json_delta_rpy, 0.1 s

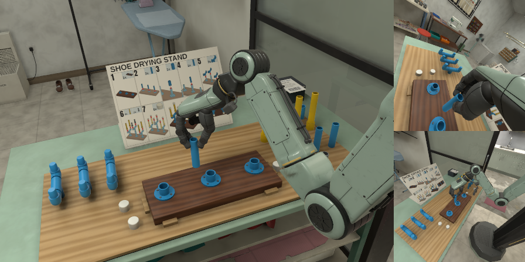R 572 126 184, 4 4 -100, 77 64 6, 10, tips 19 41 147, 32 72 150, 8 69 149, -13 51 68. Base. Camera -80 436 695, 75 -37 -55, -47 -88 -6

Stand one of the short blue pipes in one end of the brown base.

{"arm": {"position": {"x": 1.1, "y": 22.1, "z": -3.3}, "rotation": {"roll": -0.2, "pitch": -0.1, "yaw": 0.2}, "grip": 0.00}}
